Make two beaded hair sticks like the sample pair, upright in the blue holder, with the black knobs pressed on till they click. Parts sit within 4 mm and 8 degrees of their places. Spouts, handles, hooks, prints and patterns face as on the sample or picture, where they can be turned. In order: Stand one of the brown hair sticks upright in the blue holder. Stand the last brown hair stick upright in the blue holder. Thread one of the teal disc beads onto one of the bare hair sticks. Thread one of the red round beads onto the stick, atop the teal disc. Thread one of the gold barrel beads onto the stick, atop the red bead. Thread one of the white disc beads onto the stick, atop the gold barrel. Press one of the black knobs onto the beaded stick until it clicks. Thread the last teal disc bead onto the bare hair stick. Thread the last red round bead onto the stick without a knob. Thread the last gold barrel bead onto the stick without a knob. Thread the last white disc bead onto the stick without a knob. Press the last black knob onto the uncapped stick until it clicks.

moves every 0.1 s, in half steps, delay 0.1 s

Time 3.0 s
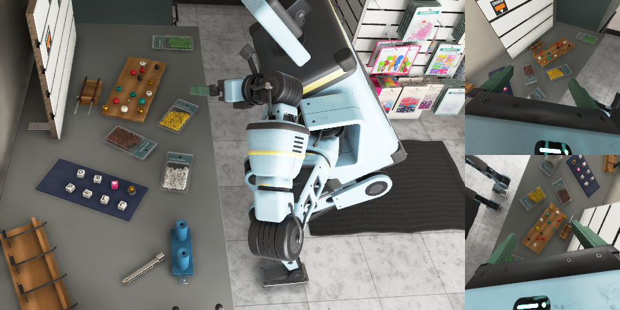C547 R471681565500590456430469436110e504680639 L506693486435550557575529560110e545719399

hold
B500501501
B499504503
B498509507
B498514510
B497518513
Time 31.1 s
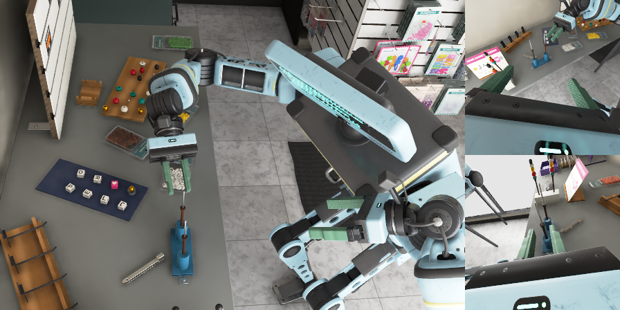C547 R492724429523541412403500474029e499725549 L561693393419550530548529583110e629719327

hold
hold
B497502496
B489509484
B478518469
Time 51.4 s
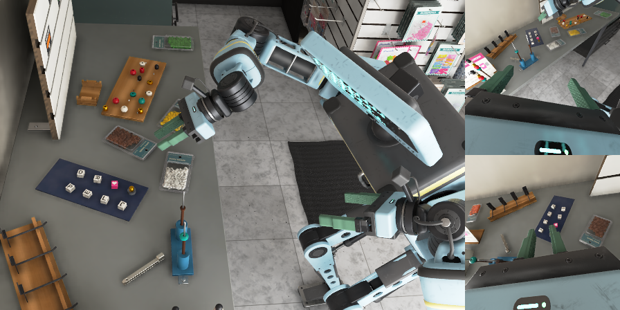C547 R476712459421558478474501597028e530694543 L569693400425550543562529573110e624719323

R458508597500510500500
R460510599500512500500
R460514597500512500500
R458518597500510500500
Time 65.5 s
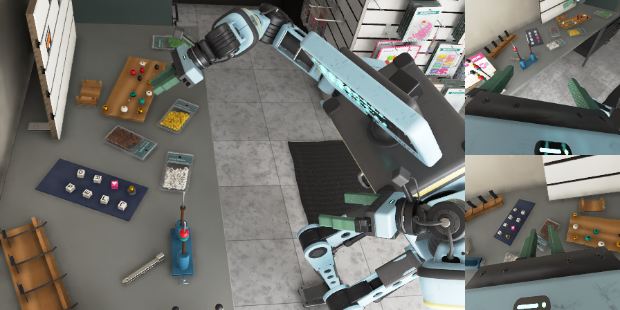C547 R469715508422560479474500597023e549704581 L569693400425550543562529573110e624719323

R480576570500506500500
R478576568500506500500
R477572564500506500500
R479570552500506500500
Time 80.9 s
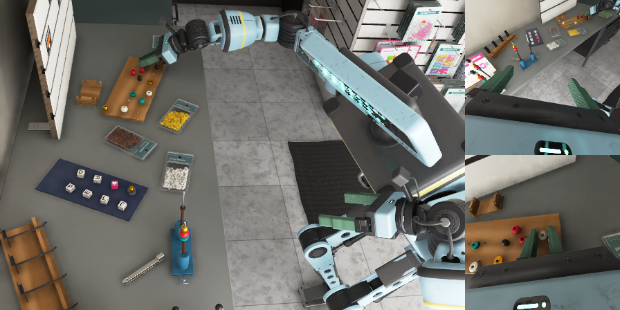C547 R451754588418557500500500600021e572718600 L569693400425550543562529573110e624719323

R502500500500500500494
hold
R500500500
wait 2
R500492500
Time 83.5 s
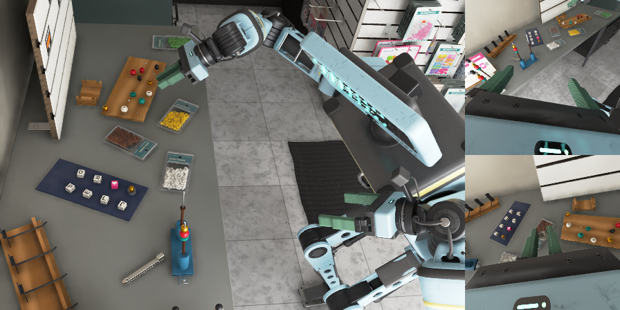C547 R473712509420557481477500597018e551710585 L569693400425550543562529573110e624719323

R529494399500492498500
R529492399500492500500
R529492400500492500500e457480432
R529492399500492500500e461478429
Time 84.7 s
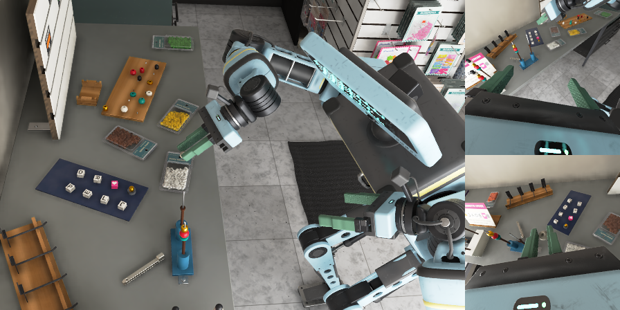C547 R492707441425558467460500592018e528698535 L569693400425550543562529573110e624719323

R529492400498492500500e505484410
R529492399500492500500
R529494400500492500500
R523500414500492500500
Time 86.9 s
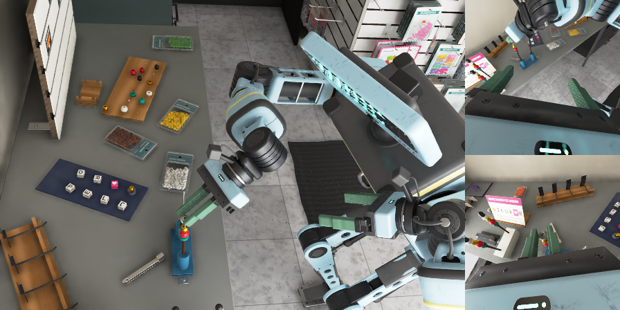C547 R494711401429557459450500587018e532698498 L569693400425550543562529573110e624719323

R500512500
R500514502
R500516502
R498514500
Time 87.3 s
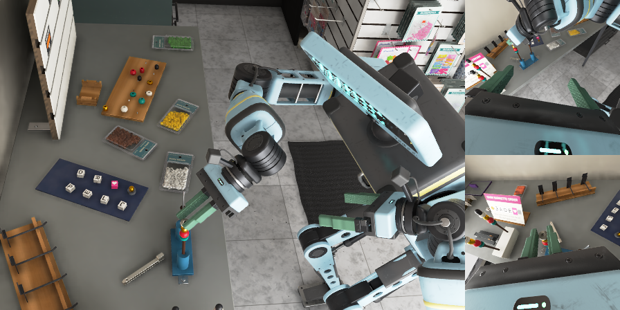C547 R494713401429557459450500587018e531699498 L569693400425550543562529573110e624719323

R498510500
hold
hold
hold
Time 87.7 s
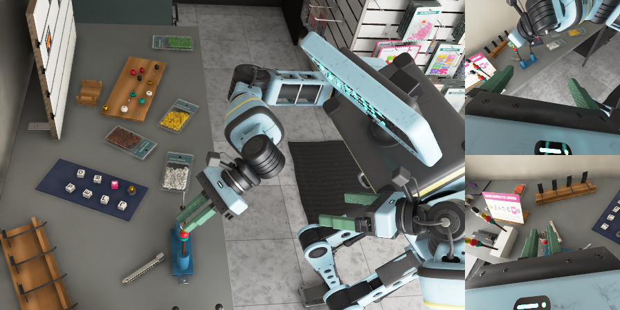C547 R494715401429557459450500587018e531700499 L569693400425550543562529573110e624719323

R500504500500500500510
hold
hold
hold
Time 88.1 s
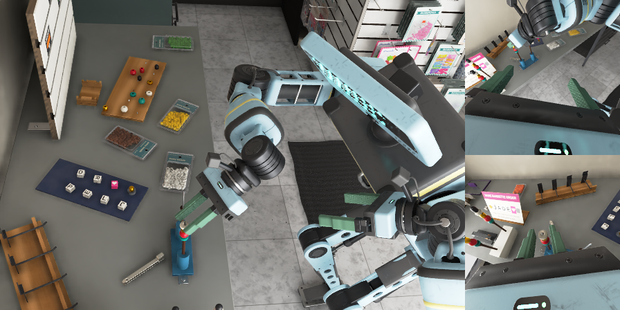C547 R494716401429557459450500587028e531700499 L569693400425550543562529573110e624719323

R502494502
R507484503
R512470512500504500500
R516456528500508500500
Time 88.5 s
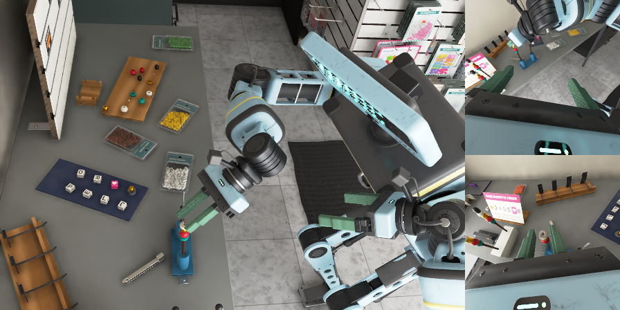C547 R495714402429557459450500587028e531700499 L569693400425550543562529573110e624719323

R509454549500512500500
R499464573500514500500e493474550
R488478593500516500500e489480564
R483484602502516500500
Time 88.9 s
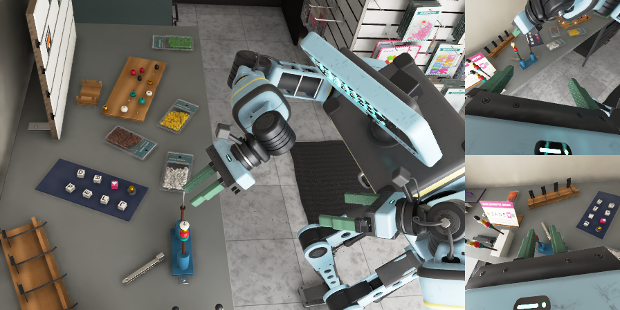C547 R496705415425557466459500591028e531694505 L569693400425550543562529573110e624719323

R481488602502516498500
R479488602500518498500
R479488604500518500500
R479488604502516500500
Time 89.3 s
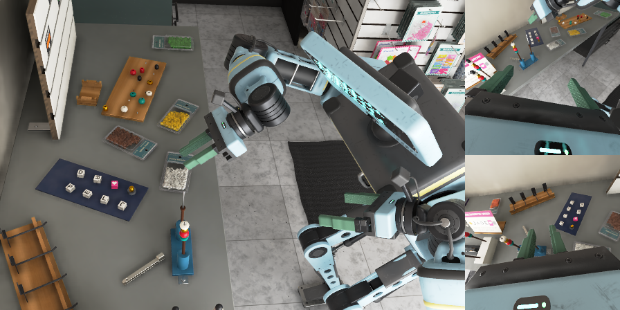C547 R492702437422557476471500596028e528693522 L569693400425550543562529573110e624719323

R481488604502516500500e508494578
R481488604500518500500
R481490602500518500493
R479492604500516500500
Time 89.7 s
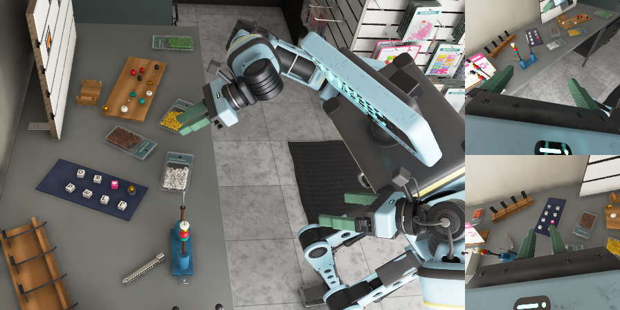C547 R488699461419557486483500599028e530693539 L569693400425550543562529573110e624719323

R479496604500516500500
R481500604500516500500
R481500604500516500500e527510571
R482498606500518500500e531510572
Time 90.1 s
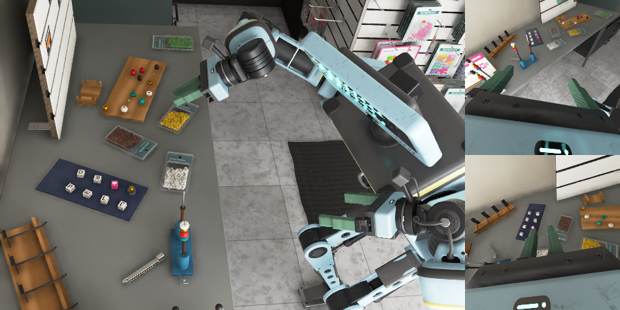C547 R484699484418557496495500600021e534696555 L569693400425550543562529573110e624719323

R481498604502518500500e532510566
R481500604502516498500
R482500606500516498500
R481502604500516500500
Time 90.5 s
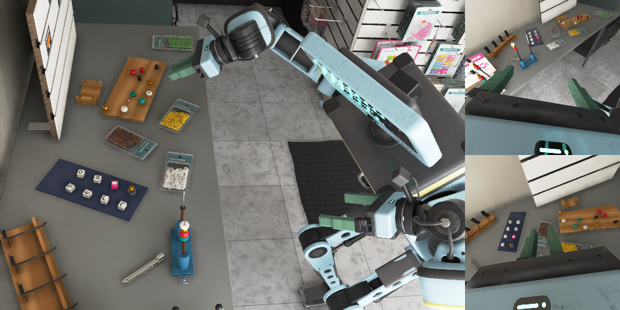C547 R480698507418557506508500600021e541698570 L569693400425550543562529573110e624719323

R481506602500516500500
R482516598500518500500
R484532593500518500500
R485550587500516500500e541522542
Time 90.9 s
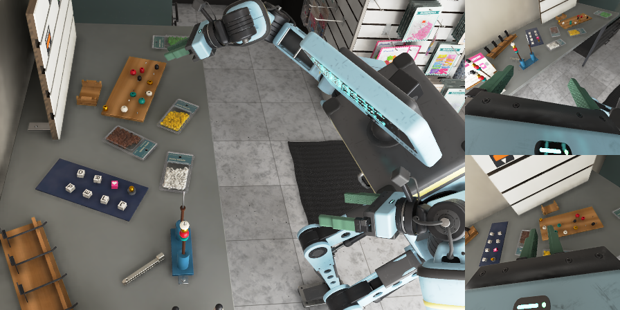C547 R476701530420557517521500598021e549703582 L569693400425550543562529573110e624719323

R486560583500516502500
R486562583500516502500
R486564583500516500500
R486564583500516498500
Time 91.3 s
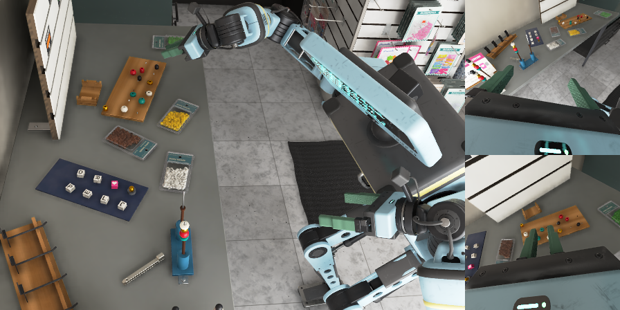C547 R473714549422557527532500595021e558709591 L569693400425550543562529573110e624719323

R486564583500518500500
R486564583500518500500
R488564581500516500500
R488562581500516500500
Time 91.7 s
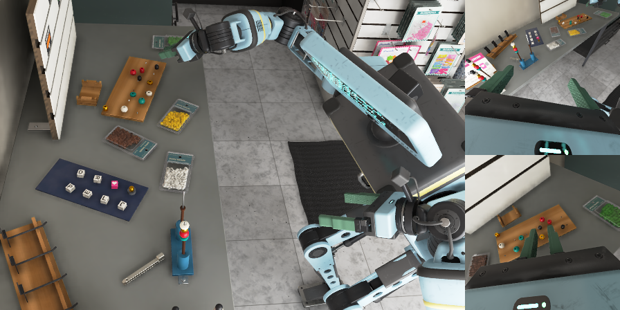C547 R471728567427557536544500590021e566714596 L569693400425550543562529573110e624719323

R487562573500516500500
R486560557500516500500
R488550540500514500500
R489534522500508500500
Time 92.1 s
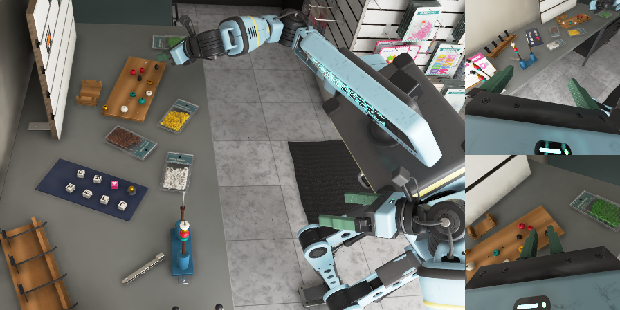C547 R468742582432557545555500584021e570716599 L569693400425550543562529573110e624719323

R493518507500504500500
R498508500
hold
hold
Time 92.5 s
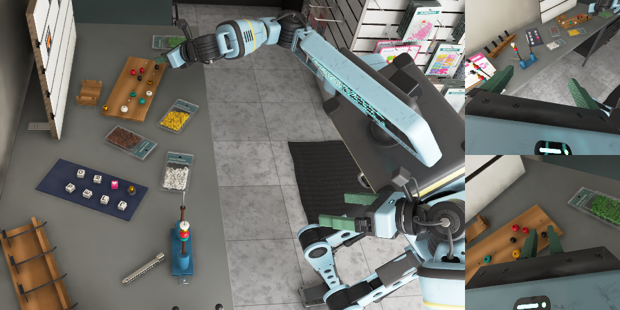C547 R467745583433557547557500582021e569717598 L569693400425550543562529573110e624719323

hold
hold
hold
R500498498
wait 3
R496508503
R492518503
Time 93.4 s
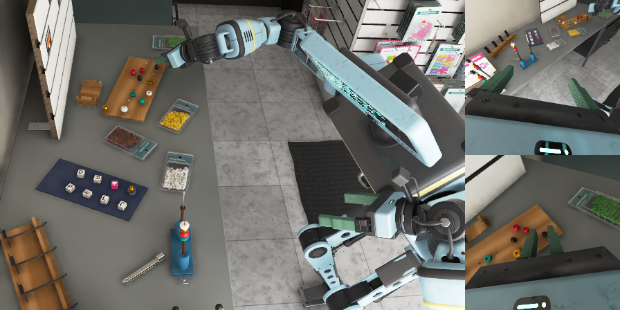C547 R466745583433557547557500582021e569717598 L569693400425550543562529573110e624719323

R489528506
R487532508
R489528508
R491522505
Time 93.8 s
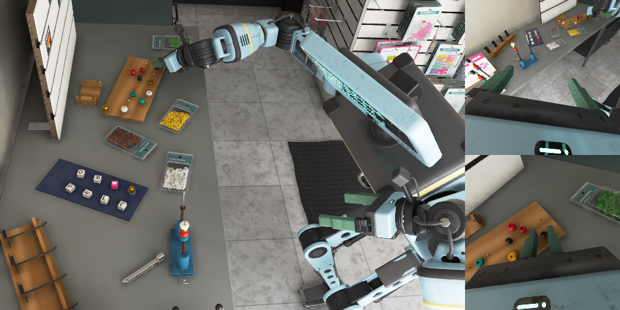C547 R464751585433557547557500582021e568718597 L569693400425550543562529573110e624719323

R494514503
R498506502
hold
hold
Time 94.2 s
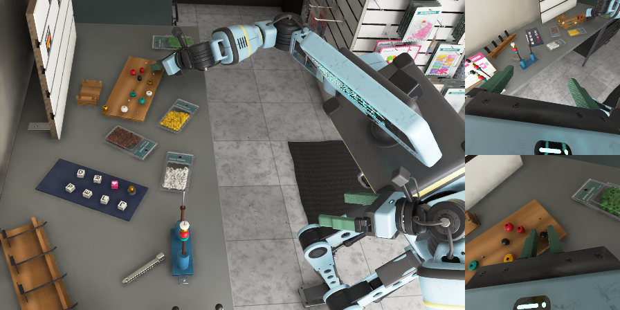C547 R463754585433557547557500582021e567719597 L569693400425550543562529573110e624719323

R500500500500502500479
hold
hold
hold
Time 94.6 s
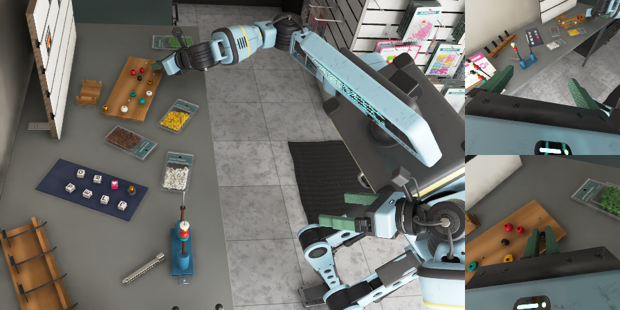C547 R463754585433557547558500582013e567719597 L569693400425550543562529573110e624719323

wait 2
R500492498e500490502
R501482494500498500500
R505468477500494502500
R510462456500492500500
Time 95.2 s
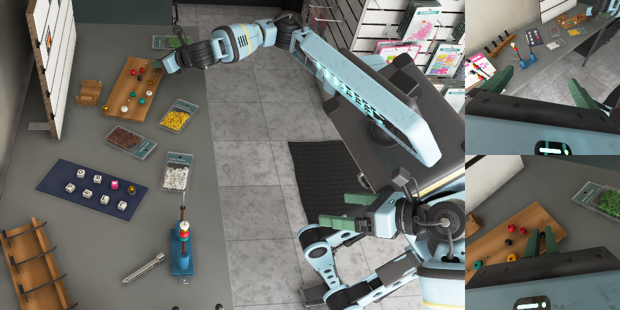C547 R463751584432557547557500582013e567718597 L569693400425550543562529573110e624719323

R516460429500488500500
R518462406500484500500
R521464398500482500500
R521462398500480500500
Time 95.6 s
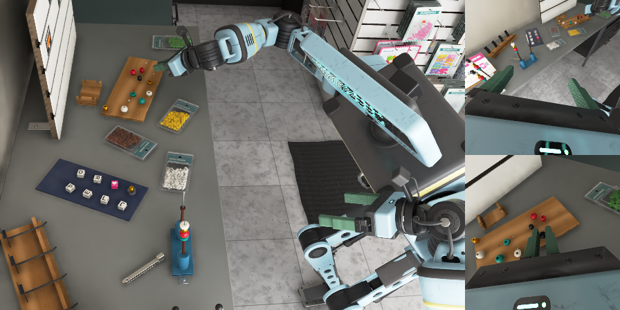C547 R467741564427557538546500589013e564716595 L569693400425550543562529573110e624719323

R521464400500480500500
R523464397500482500500e464486473
R521464398500482498500e461482469
R521464396500480498500e458486466
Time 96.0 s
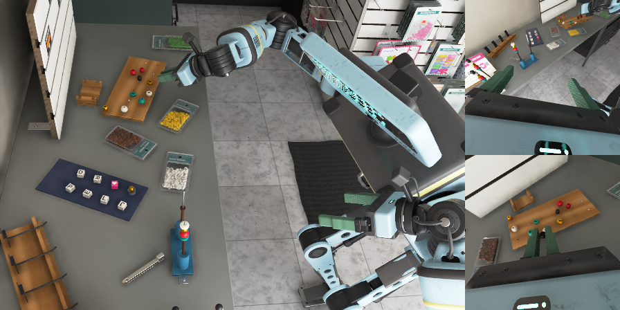C547 R471734544423557529535500594013e559715592 L569693400425550543562529573110e624719323

R523466395500480500500e458486462
R523466395500480500500e458486460
R523470397500482500500e457480454
R524476393500482500500
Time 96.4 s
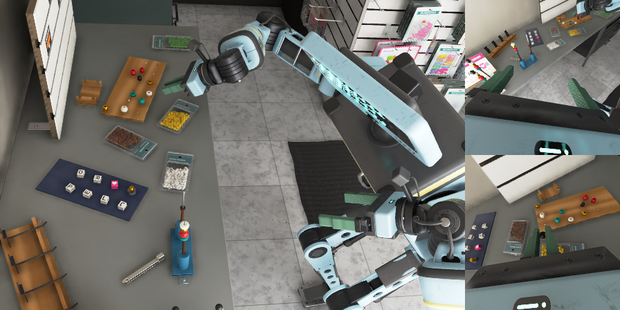C547 R476727521420557517520500598013e549711583 L569693400425550543562529573110e624719323

R524478391500482500500
R522480393500480500500
R522480393500480500500e460482433
R524480393500482500500e464476433
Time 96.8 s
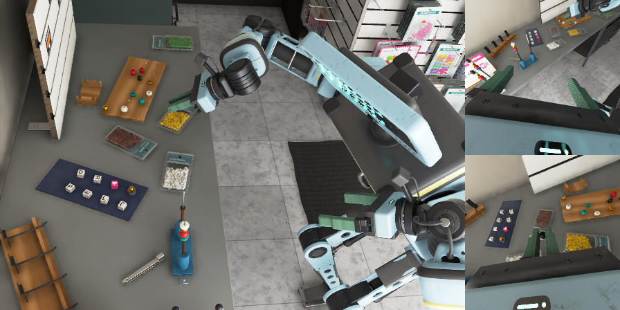C547 R481722497418557505506500600013e539708570 L569693400425550543562529573110e624719323

R524480393500482500500
R524480393500480500500
R524480393500480500500
R524480391500480500500e478478424
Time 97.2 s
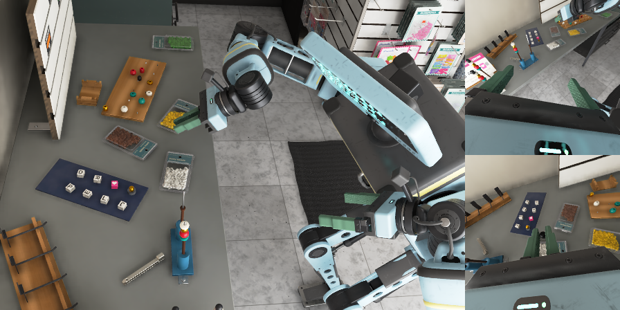C547 R487717474418557494492500600013e532704554 L569693400425550543562529573110e624719323

R526478391498480500500
R526478393498482500500
R526480393500482500500
R524480393500480500500
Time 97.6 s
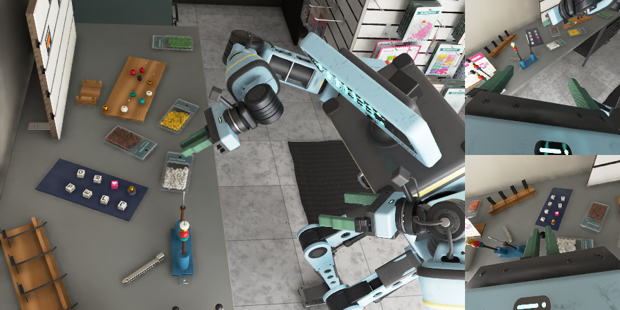C547 R492713449420557482478500597013e528699536 L569693400425550543562529573110e624719323

R524478393498480502500e503482425
R526478393498480502500e508478422
R526480393500480500500
R525482395500480500500
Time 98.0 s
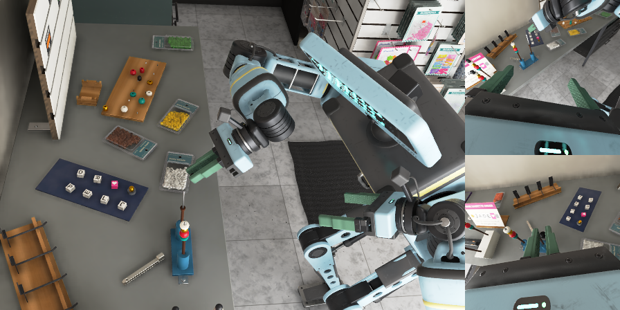C547 R498708425423557470463500593013e528695518 L569693400425550543562529573110e623719323

R520490408500482500500
R514500429498484500500
R506510457498486500500
R499514480500492500500
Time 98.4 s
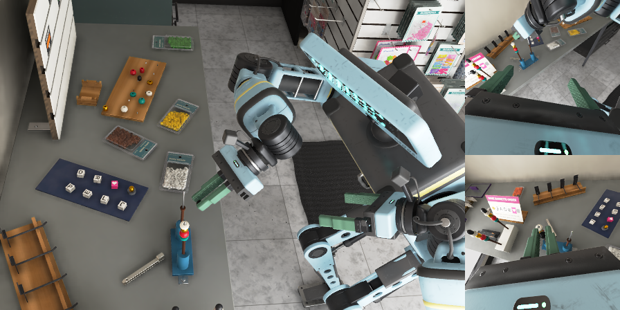C547 R501707407428557460452500588013e531695503 L569693400425550543562529573110e623719323

R499508492500496500500
hold
hold
hold
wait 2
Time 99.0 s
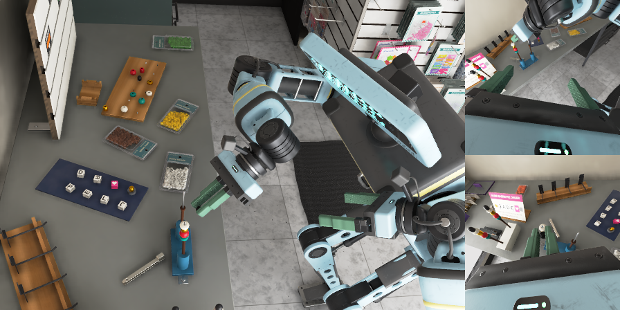C547 R501708405429557458449500586013e531696502 L569693400425550543562529573110e623719323

R500502502
hold
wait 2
R491500493
R482502489
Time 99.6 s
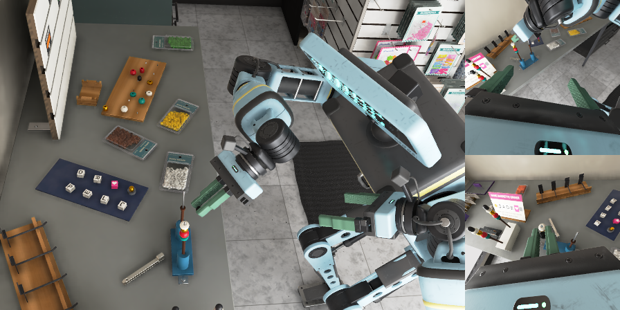C547 R501708406429557458449500586013e531696502 L569693400425550543562529573110e624719323

R477502483
R475502484
R482502487
R489502492
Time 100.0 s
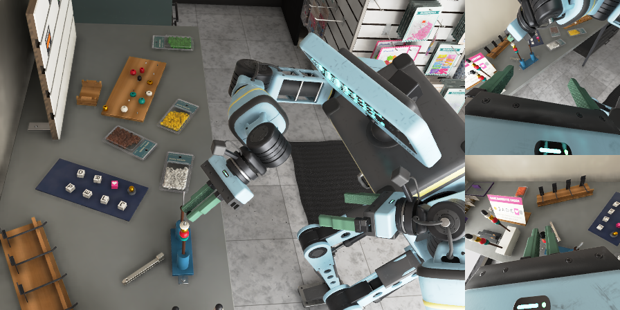C547 R496709402429557459449500586013e531697500 L569693400425550543562529573110e623719323

R491504495
R493506497
R497508496
R499510496
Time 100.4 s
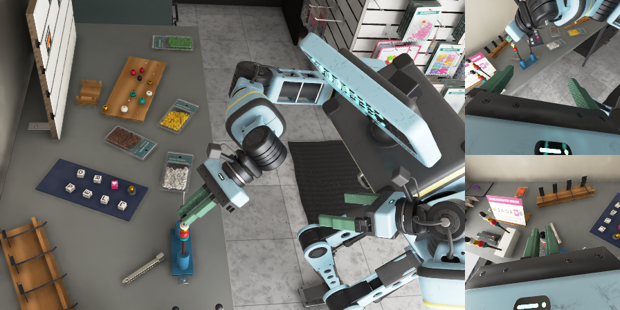C547 R494710401429557458449500586013e532698498 L569693400425550543562529573110e623719323

R500512498
R500514500
R500514500
R500512500
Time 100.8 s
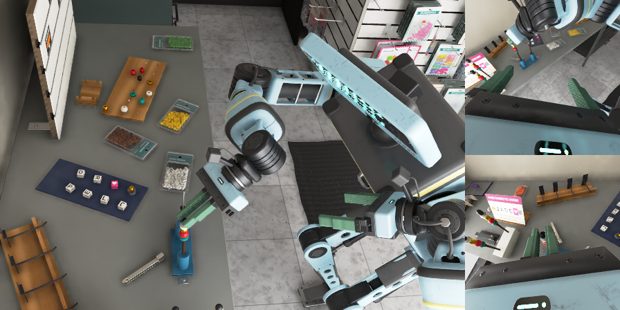C547 R494712401429557458449500586013e531699498 L569693400425550543562529573110e623719323

R498516500
R498520500
R498522500
R496524501
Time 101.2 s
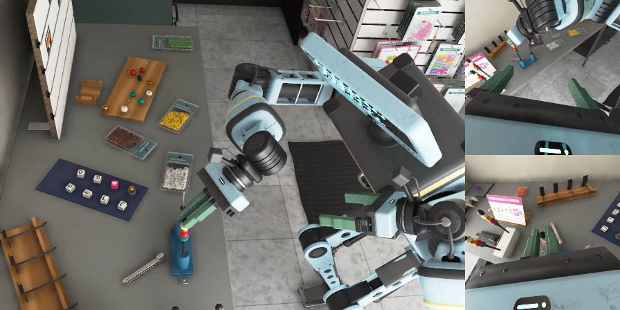C547 R495712401428555458449500586013e531699499 L569693400425550543562529573110e624719323

hold
hold
R498516498
R498508498
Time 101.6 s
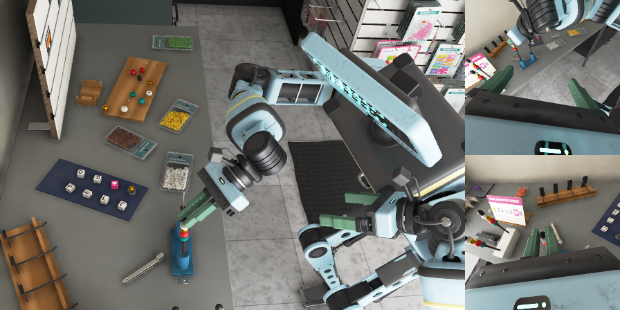C547 R495712401428555457449500586013e531700499 L569693400425550543562529573110e624719323

R498500498
R498494500
R498490500
R500488500
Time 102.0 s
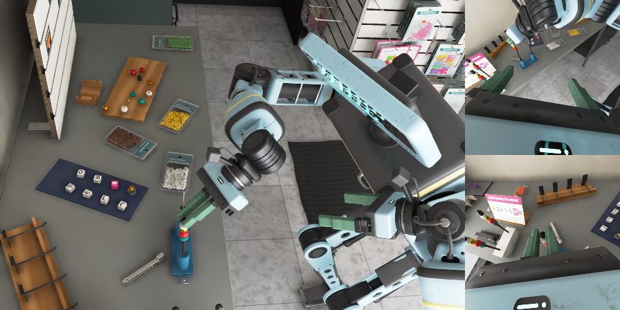C547 R494712401429557458449500586013e531699498 L569693400425550543562529573110e623719323

hold
hold
hold
R500502500
R500506500
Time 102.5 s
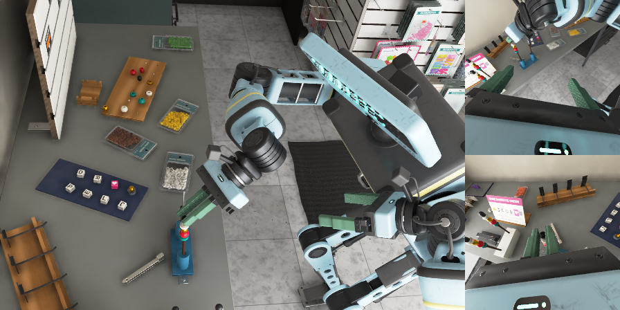C547 R494710401429557458449500586013e532698498 L569693400425550543562529573110e623719323

R500508500
R500508500
R500506500
hold
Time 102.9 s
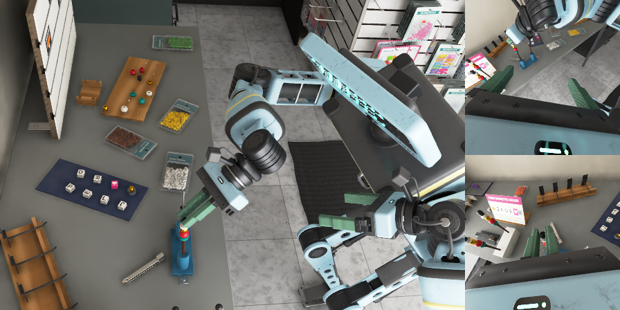C547 R494712401429557458449500586013e531699498 L569693400425550543562529573110e623719323

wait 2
R500510500
R500518500
R500524500
R498530500e498506500
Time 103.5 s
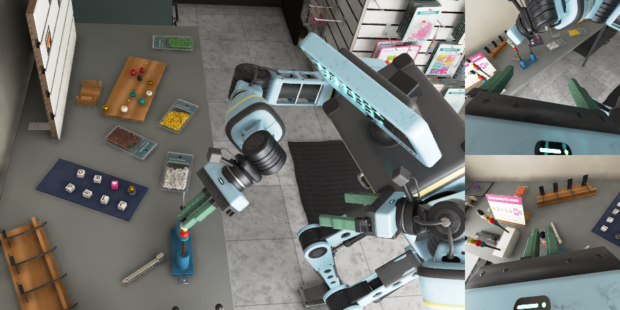C547 R495712401429556458449500586013e531700499 L569693400425550543562529573110e624719323

R496532499
R496536499
hold
R496532499
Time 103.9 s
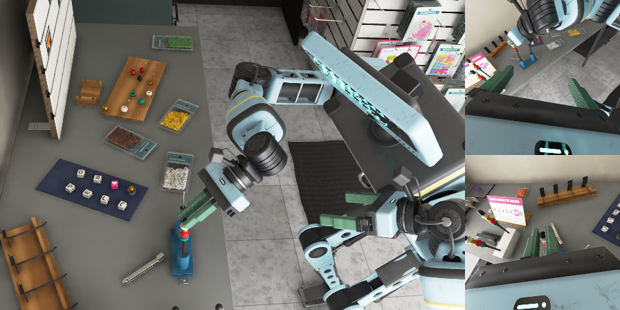C547 R495713401428554457449500586013e531699499 L569693400425550543562529573110e624719323

R496522499
R496508499
R496500499
R498492498
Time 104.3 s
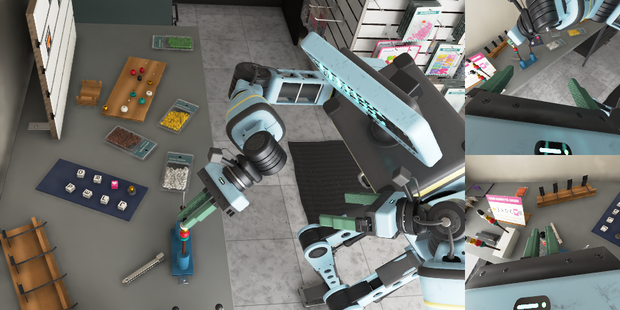C547 R495713401429556458449500586013e531699499 L569693400425550543562529573110e624719323

R500488498
R500488500
R500494500
hold
